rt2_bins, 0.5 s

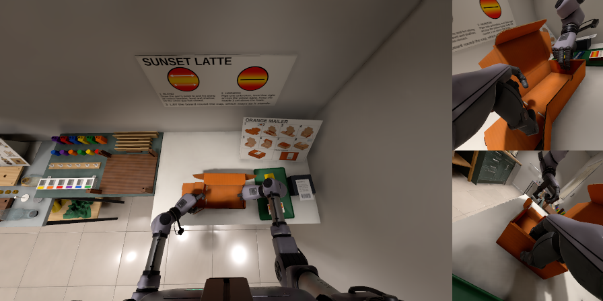R 290 -108 39, 1 21 -98, -7 98 21, 6, tips 16 37 123, 21 58 125, 5 58 124, -12 43 55, -28 41 51. L 263 137 89, 9 -43 -90, -82 48 -31, 30, tips 15 -15 108, 24 -78 110, 5 -44 75, -11 -40 66, -27 -37 60. Base. Camera 216 -1 976, 36 -1 -93, -2 -100 0

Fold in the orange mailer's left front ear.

0 128 128 128 128 128 128 254 128 128 128 128 128 128 128 128 128 128 128 128 128 128 128 102 128 101 138 147 111 174 128 128 128 128 128 128 128 128 128 128 128 128 128 128 128 128 128 128
